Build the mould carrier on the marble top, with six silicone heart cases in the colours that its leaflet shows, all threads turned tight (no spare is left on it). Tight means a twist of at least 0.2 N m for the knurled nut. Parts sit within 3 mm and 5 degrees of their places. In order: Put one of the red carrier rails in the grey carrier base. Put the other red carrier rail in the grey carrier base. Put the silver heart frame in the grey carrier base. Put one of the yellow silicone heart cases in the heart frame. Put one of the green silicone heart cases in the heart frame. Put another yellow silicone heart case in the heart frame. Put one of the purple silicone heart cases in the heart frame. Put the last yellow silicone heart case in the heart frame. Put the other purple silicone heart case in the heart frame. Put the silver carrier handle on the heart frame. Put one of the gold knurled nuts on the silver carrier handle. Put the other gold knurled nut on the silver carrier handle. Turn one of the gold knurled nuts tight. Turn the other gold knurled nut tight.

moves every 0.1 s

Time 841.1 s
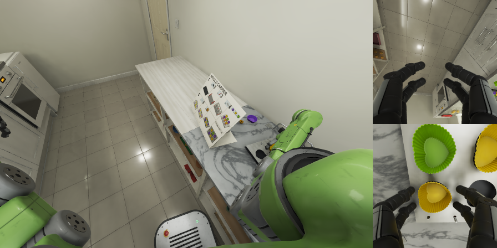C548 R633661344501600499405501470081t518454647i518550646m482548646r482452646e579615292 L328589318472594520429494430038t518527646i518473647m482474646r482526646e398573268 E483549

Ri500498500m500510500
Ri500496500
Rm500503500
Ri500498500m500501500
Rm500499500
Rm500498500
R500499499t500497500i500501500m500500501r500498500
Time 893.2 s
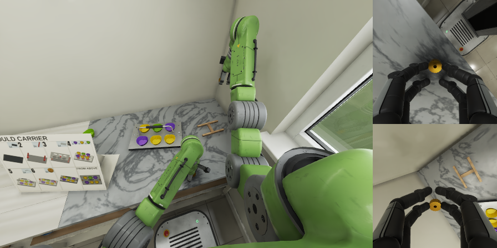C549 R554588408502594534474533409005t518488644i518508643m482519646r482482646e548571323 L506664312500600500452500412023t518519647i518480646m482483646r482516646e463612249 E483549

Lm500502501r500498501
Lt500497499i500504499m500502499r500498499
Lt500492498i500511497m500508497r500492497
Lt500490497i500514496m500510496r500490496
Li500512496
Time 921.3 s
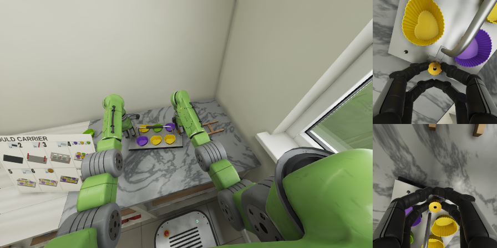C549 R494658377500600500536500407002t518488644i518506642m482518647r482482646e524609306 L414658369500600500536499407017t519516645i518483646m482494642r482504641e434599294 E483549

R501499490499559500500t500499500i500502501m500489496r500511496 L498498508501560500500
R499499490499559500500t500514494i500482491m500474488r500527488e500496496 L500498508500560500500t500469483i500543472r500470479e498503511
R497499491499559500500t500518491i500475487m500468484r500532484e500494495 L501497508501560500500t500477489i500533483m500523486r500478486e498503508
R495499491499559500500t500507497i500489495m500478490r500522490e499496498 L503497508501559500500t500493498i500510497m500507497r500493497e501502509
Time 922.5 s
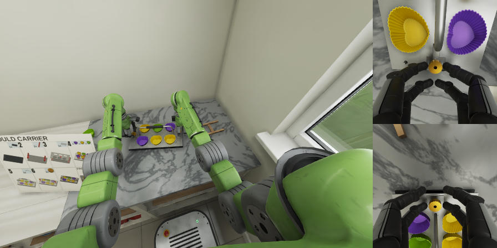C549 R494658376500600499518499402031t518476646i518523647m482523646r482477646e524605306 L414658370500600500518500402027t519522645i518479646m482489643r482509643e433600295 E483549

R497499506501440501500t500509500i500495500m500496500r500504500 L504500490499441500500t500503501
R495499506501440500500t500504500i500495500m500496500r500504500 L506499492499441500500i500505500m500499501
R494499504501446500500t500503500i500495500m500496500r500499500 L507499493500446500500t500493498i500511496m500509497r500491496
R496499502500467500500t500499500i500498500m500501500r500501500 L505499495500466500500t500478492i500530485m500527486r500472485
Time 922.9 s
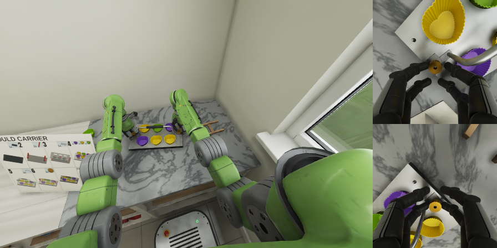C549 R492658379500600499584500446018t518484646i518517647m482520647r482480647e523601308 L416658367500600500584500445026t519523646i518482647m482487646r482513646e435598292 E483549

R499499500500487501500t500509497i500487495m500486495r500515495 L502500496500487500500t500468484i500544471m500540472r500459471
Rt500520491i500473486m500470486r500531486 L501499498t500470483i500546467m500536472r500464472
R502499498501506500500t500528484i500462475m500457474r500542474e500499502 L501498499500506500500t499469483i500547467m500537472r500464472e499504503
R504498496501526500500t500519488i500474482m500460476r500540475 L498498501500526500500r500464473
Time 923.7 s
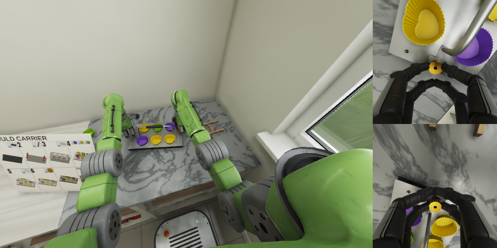C549 R494658377500600500536500407000t518492642i518504641m482518646r482482646e525604306 L414658369500600500536500407018t518518644i518484646m482495643r482504642e434599294 E483549

R501499490499560500500 L499498507500560500500
R499499490500559500500t500499500i500502500m500489496r500512495 L501498507500559500500
R498499489500559499500t500507497i500490495m500482493r500518493 L503498507501559499500t501478489i500536480m500528482r500473482
R496499490499559500500t500503499i500495498m500488496r500512496 L504498506501559499500t500493498i500512496m500509496r500491496
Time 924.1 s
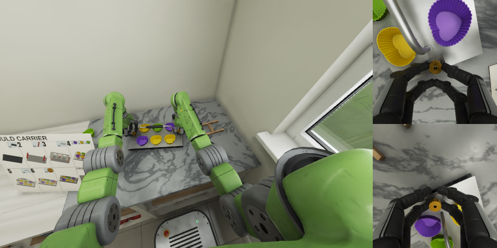C549 R494658373500600500455500411005t518489643i518509643m482518646r482482646e525610303 L415658373500600500455500411018t518518644i518484646m482495643r482504642e433599298 E483549

R495499492499554500500t500493502i500508502m500498499r500502498 L505498505500554500500t500501500i500499500m500500501r500500501
R497499495499534500500t500486504i500517505m500505501r500496500 L504498502500534501500t499501500i500499500m500499500r500501500
Ri500515504m500505501r500496500 L502499500500514500500t499501499i500499499m500499499r500501499
R500499499500502500500m500505500r500496500 Lt500501500i500499500m500499499r500501499
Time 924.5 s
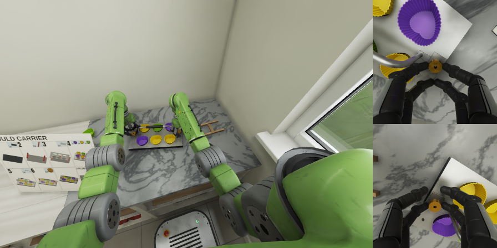C549 R492658371500600500417500444026t518479646i518520646m482521647r482479646e524613303 L416657375500600500417500445024t518521645i518481646m482492644r482506643e434600299 E483549

Ri500503500m500502500r500498500 L500499499t500502500i500499500m500499500r500502500
Ri500501500 Li500499500m500499500r500501500
hold
R502500499500494500500 L500500497501494500500t500499500i500499500m500497500r500502500
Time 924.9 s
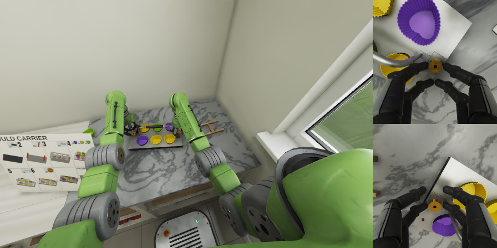C549 R492658371500600500417500445030t518477647i518523646m482523646r482477646e524613303 L416657375500600500416500445027t518522645i518480646m482491643r482507643e434599300 E483549

R504500501500474500500e501492502 L498500495501474501500t500500501i500498500m500490502r500511502e499505499
R506499504500454500500e502488503 L496500493500454501500t500499501m500489502r500513503e500505499
R505499506501443500500 L496499491500443500500t500500501i500498500m500490502r500512502
R504500507501441501500 L497500490501441500500t500501501m500494502r500507502
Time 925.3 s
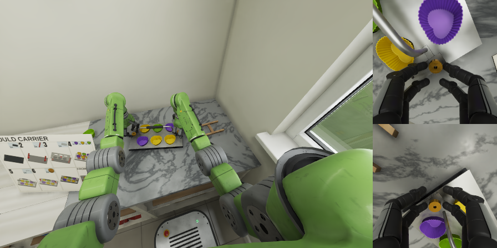C549 R494659373500600500457500410031t518477647i518523646m482523646r482477646e525610304 L414659373500600500457500410028t518522646i518478646m482481645r482519645e433602298 E483549

R502499507500441500500 L499500489501441500500
R500498508500441500500t500503500i500497500m500497500r500503500 L500499490500440500500t501498501i500503501m500502501r500498501
R498499507501441500500t500505500i500495500m500495500r500504500 L502499490500440499500t501495500i500504500m500505500r500496500
R497499507501441501500t500505500r500504500 L504499491500441499500i500505500m500505500r500495500
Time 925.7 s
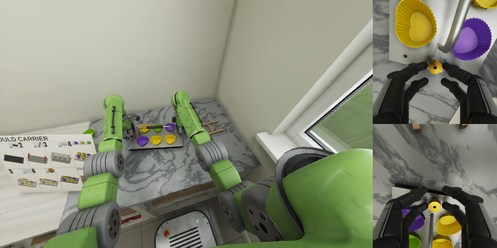C549 R494659377500600499538499408026t518479647i518521646m482521646r482479646e524605306 L414659369500600500538501408025t519521647i518479647m482480647r482520647e434602294 E483549

R495499506501441500500t500505500i500495500m500495500r500504500 L506499491500441500500t500499500i500506500m500505500r500495500
R494499505501446500500t500504500i500495500m500495500r500499500 L507499493500446500500t500492497i500511496m500510496r500490496
R497499502501466500500t500504499i500495498m500494498r500506498 L505499495500466500500t500478490i500529485m500528485r500473486
R499499500t500513494i500480491m500478490r500522491 Lt500467482i500544471m500540473r500461473
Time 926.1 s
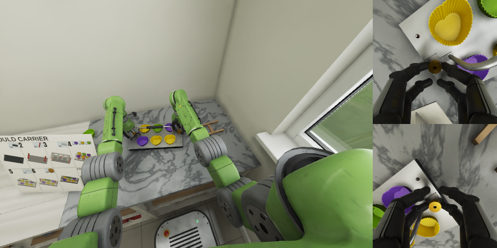C549 R492659379500600500589500454014t518485646i518515646m482519647r482480646e523601308 L416659367500600500589501454020t519518646i518482646m482493642r482507642e435600291 E483549

Rt500522488i500469482m500465480r500535482 L500499498500498500500t500467481i500545469m500533476r500467477
R501498498500505500500t500521488i500471482m500463478r500537479e500496502 L499499498500506500500i500545470m500531479r500469479e499500502
R504498496500525500500t500512493i500484491m500468483r500531484 L496498500500526500500t499469482i500544471m500529480r500470480
R506498494500547500500t500504497i500494497m500478490r500522490 L494498502500547500500t499470484i500543473m500529481r500471481
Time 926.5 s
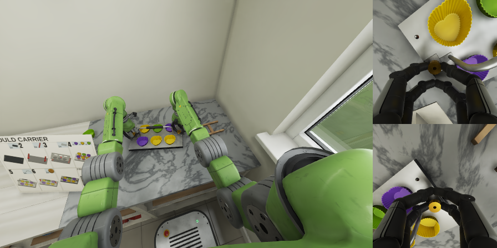C549 R492660379500600500583500444000t518493642i518503640m482517646r482482646e523602307 L416660367500600500583500444018t519516645i518483646m482496641r482505641e435600291 E483549

R506498492500558500500t500497501i500503502m500487496r500513496 L494498504500558500500m500528481
R505498491500559500500t500490503i500513505m500497499r500503499 L495498506500560500500t500471484i500542474m500528482r500472482
R503498490500559500500r500503499 L496498507500560501500t500471485i500541475m500527482r500473482
R501499490499559500500t500499500i500502500m500489495r500511496e500506499 L498498508500560501500t500472486m500526483r500473483e497504511
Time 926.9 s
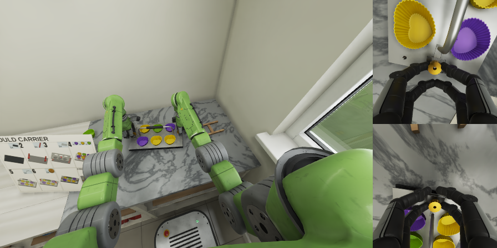C549 R494659376500600500516500401012t518485645i518513644m482518647r482481646e525607305 L414660370500600500516500401018t519516646i518482646m482496641r482505641e434601295 E483549

R499499490499559500500t500515493i500480489m500472486r500527487 L500498508500560500500i500540476r500474483
R497499490499559500500t500520490i500473485m500467482r500533483 L502498508500560500500t500480491i500530485m500519489r500481489
R495499491500559500500t500508496i500488494m500477490r500524490 L504498507501560500500t500494498i500509497m500506497r500494497
R496499493500549500500t500492503i500509504m500494498r500507498 L504498505501549500500t500500499i500499500m500499500r500501500
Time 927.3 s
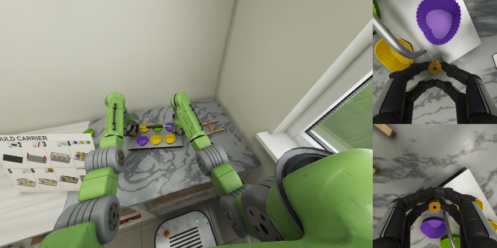C549 R493658372500600500437500422000t518493642i518503640m482517646r482482646e525610303 L415658373500600500437500422019t519518646i518482646m482495642r482506642e434601298 E483549

R500499498500509500500t500483505i500520507m500505501r500496501 L501498500500508500500t500501500i500499500m500499500
R504499503500467500500i500520507m500506501r500495501 L497499495500467500500t500501500i500499500m500499500r500501500
R505499506500445500500i500514504m500506501r500495501 L496499492501445500500t500501500i500498500m500499500r500501500
R504499507500441500500m500504500r500497500 L497500490501441500500t500503500i500497500m500497500r500503500
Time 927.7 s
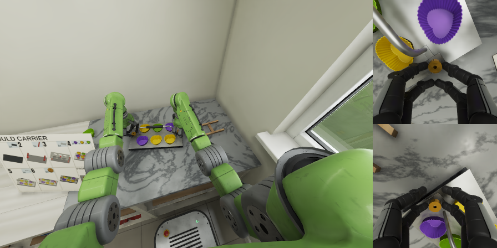C549 R494658373500600500456500410030t518477646i518522647m482522647r482477647e525609303 L414658373500600500456500410024t519520646i518480646m482493642r482508642e433600297 E483549

R502499508500440500500i500501500m500501500r500499500 L499499490500440500500t500503499e500501495
R501499508500440500500t500502500i500496500m500496500r500504500 L501499489500441499500t499501500i500504500m500493504r500506504
R499499508500441500500t500504500i500495500m500495500r500505500 L503499490500441500500t499501500
R497499507501441501500t500505500i500494500m500495500r500505500 L504501490500441500500t499502501
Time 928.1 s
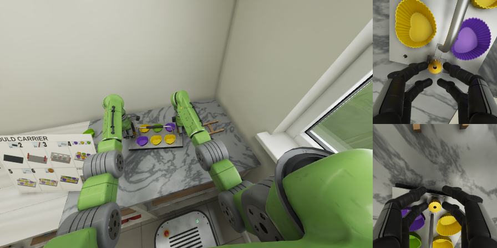C549 R494659376500600499529499404029t518477646i518522647m482522647r482478647e524604306 L414658369500600501528501404027t519523646i518479647m482488644r482513644e434601294 E483549

R495499506501441501500t500505500i500494500m500495500r500506500 L506499492500440500500t500499500i500502499
R495499504501446500500t500505500m500499500r500501500 L507499493500446499500t500489497i500515494m500513495r500487495
R496499501501467500500t500505500r500500499 L505499495500467500500t500477491i500532484m500530484r500470484
R499499499500487500500t500507497i500487495m500486495r500515494 L502499497500487500500t500469483i500545470m500541470r500459470
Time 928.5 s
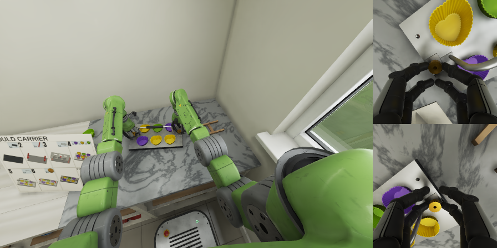C549 R492658379500600500589500454016t518484646i518516647m482520647r482480647e523600308 L416659367500600500589500454020t518518645i518482646m482495643r482506643e435599291 E483549

Rt500515492i500475487m500472487r500529487 Lt500469483i500545469
R501499498500505500500t500519489i500469481m500464481r500536481 L500499498500506500500t500468482i500546468m500536473r500464473
R504498496501526500500t500513493i500481488m500467483r500534483 L497498500500526500500
R506498494501547500500t500505498i500492496m500476489r500524489 L495498503500547500500
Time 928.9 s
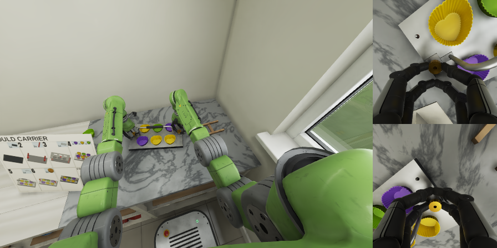C549 R492659378500600500583500444000t518492642i518502641m482517646r482482646e524601307 L416659367500600500583500445018t518517645i518483645m482496642r482505642e435599291 E483549

R507498493500558500500t500498501i500502501m500486495r500515495 L495498505500558500500
R506499492500559500500t500491503i500511505m500496499r500505499e501505501 L496498506500560500500e496505510
R504499491500559500500i500510504 L497498507500560500500t500470483i500546469m500535474r500465474
R502499489500559500500t500499501i500502501m500488496r500512496 L499498507500560501500
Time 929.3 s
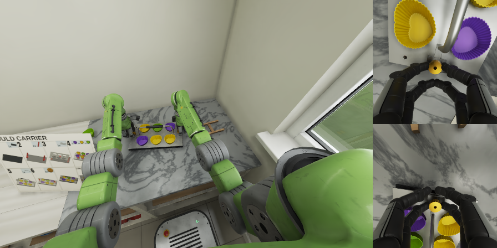C549 R494657376500600500515500401009t518485645i518510645m482519647r482481647e525604305 L414658370500600500516500401018t518517645i518483645m482496642r482505642e434600295 E483549

R499499489499559500500t500512494i500484491m500475488r500526488 L501498507500559501500t500470484i500545471m500534475r500466475
R497499490499559500500t500517492i500478488m500470485r500531485 L503498507500559500500t500478490i500534482m500526484r500474484
R496499491500559500500t500506497i500491495m500479491r500522491 L505498506500559500500t500493497i500511496m500508496r500492496
R495499492500554500500t500492502i500510503m500495497r500506497 L505498505501554500500t500501500i500499500m500499500r500501500
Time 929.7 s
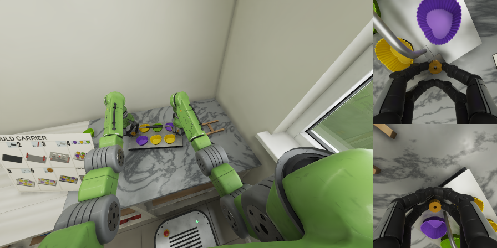C549 R493658372500600500437500422000t518491642i518502641m482518646r482482647e525610303 L415658373500600500437500422019t519518645i518483646m482495643r482505643e434600298 E483549

R497499495500534501500t500485504i500521506m500504500r500496500 L504499502501534500500t500501500i500499500
Ri500520506m500506500r500495500 L502499500500513500500t500501500i500499500m500499500r500501500
R500499499499502500500r500495500 L501499499t500502500i500499500m500499500r500501500
L500499499500500500500t500503500i500498500m500498500r500502500
